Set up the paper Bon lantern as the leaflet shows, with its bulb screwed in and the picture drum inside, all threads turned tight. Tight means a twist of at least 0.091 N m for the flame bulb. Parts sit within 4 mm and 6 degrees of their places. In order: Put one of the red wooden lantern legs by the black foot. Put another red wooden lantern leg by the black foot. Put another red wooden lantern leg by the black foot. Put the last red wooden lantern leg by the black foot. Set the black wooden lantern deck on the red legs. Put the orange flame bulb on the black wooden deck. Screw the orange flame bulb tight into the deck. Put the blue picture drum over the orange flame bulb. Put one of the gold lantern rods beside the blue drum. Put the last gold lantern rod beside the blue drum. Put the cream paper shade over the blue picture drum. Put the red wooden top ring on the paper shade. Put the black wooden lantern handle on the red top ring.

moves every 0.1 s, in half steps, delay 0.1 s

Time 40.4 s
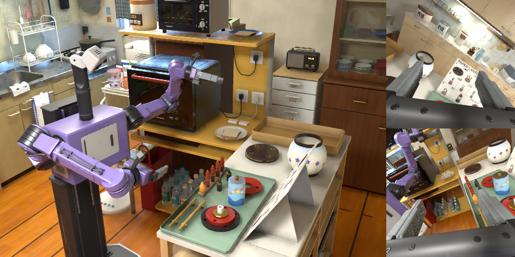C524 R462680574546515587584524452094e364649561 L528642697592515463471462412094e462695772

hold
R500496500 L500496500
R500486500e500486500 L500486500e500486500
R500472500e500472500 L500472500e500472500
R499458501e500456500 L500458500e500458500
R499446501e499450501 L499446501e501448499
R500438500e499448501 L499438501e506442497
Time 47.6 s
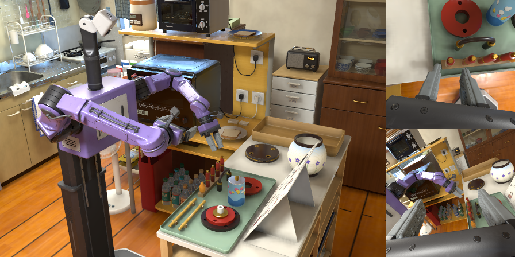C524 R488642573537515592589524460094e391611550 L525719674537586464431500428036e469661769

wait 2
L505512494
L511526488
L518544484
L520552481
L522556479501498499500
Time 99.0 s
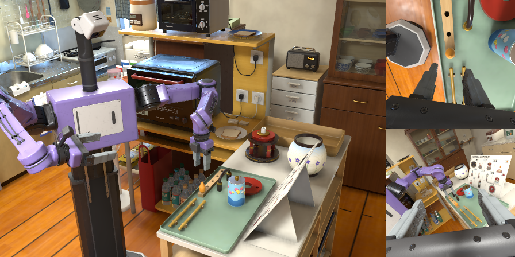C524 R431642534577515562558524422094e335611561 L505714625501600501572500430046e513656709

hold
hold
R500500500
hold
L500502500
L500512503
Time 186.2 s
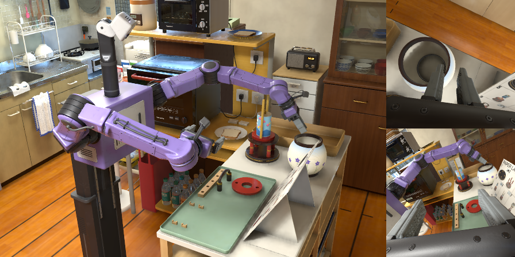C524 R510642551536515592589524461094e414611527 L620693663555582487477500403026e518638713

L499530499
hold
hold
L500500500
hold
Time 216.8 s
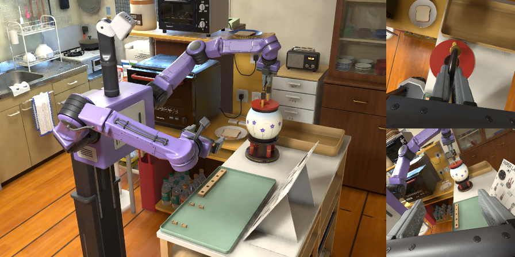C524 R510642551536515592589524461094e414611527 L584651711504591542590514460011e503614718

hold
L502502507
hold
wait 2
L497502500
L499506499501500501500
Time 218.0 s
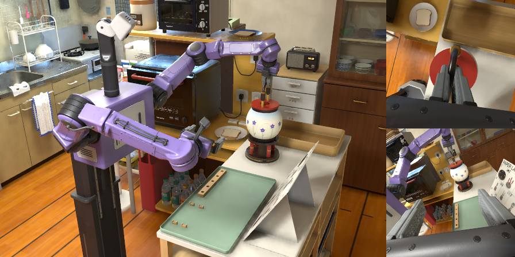C524 R510642551536515592589524461094e414611527 L585655718504590543590515460011e503616721

L500512500
L500512500
L499512499
L497514500
L499514501
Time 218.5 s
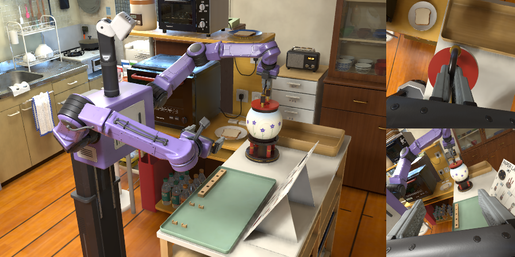C524 R510642551536515592589524461094e414611527 L585658718504590543590515460011e504618722

L499514501
L500512500
L500512500
L500512500
L499514501
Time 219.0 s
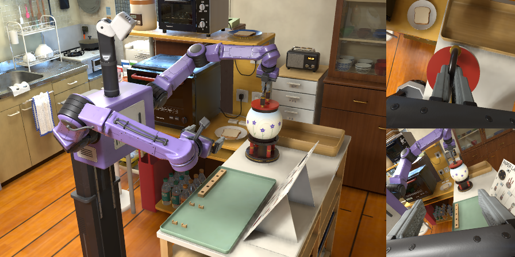C524 R510642551536515592589524461094e414611527 L584661718504590543590515460011e504619723

L499512501
L500510500
hold
hold
hold
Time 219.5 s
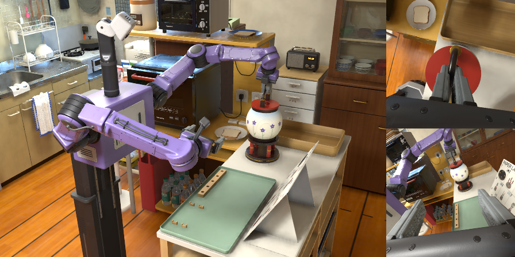C524 R510641551536515592589524461094e414611527 L584663718504590543590515460011e504620724

L500502500
hold
L500502500500500500523
hold
hold
hold
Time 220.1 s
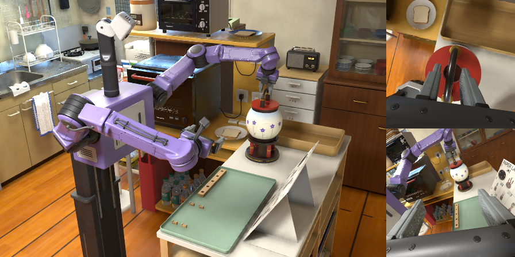C524 R510642551536515592589524461094e414611527 L584664718504590543590515460035e504620724

L500492497
L498480490
L496462480
L494448468
L492444449
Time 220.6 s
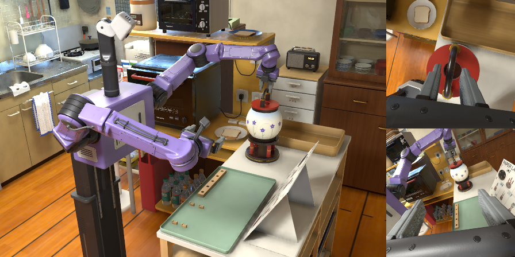C524 R510642551536516592589524461094e414611527 L584661717504590543590515460034e504619723

L489454425
L487466407
L487476402
L487482407
L488486421
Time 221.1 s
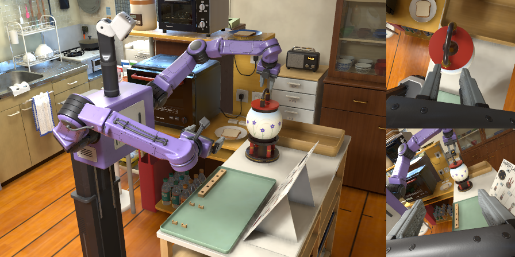C524 R510642551536515592589524461094e414611527 L582651698504590543590515460034e505612713

L490490440
L492492458
L496496475
L498498487
hold
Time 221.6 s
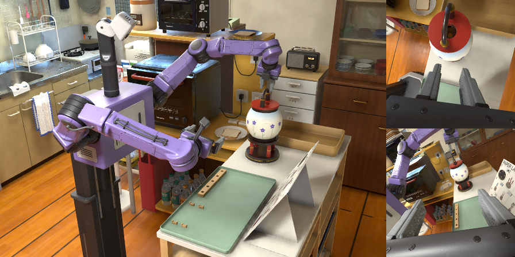C524 R510642551536515592589524461094e414611527 L580649686504590543590515460034e506609706

hold
hold
hold
hold
hold
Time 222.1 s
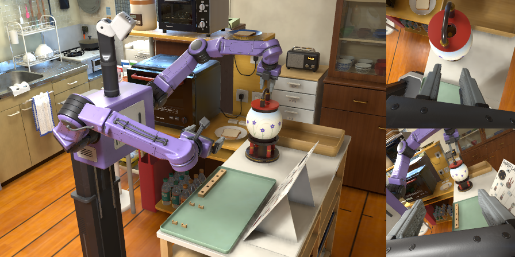C524 R510642551536515592589524461094e414611527 L580649686504590543590515460034e506609705

hold
hold
hold
hold
hold
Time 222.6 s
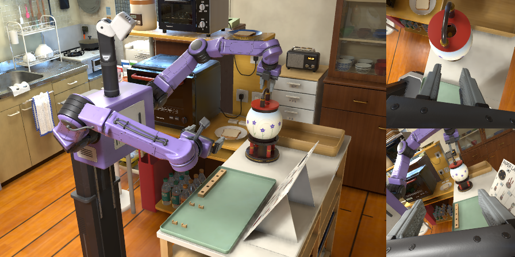C524 R510642551536515592589524461094e414611527 L580649686504590543590515460034e506609705

done
